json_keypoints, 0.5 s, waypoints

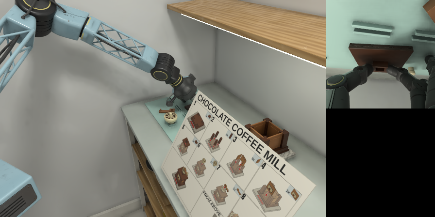R 890 -234 840, 51 -33 -80, 53 85 -1, 28, tips 0 -28 174, 30 103 172, 0 23 176, -30 104 172. Base. Camera -17 -640 1438, 71 47 -52, 51 -85 -8
{"arm": {"points": [829.1, -194.6, 935.6, 877.0, -254.3, 840.1, 902.5, -213.7, 839.5], "thumb": [0.0, -28.1, 174.1], "index": [30.3, 103.2, 172.4], "middle": [0.0, 23.3, 176.0], "ring": [-30.3, 104.2, 172.1]}, "base": [0.0, 0.0, 0.000]}

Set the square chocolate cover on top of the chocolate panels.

{"arm": {"points": [819.5, -242.9, 982.4, 865.8, -300.9, 886.7, 886.5, -274.9, 886.7], "thumb": [0.0, -20.0, 172.7], "index": [30.3, 94.1, 176.8], "middle": [0.0, 12.2, 173.2], "ring": [-30.3, 94.5, 176.7]}, "base": [-0.2, 0.0, 0.000]}
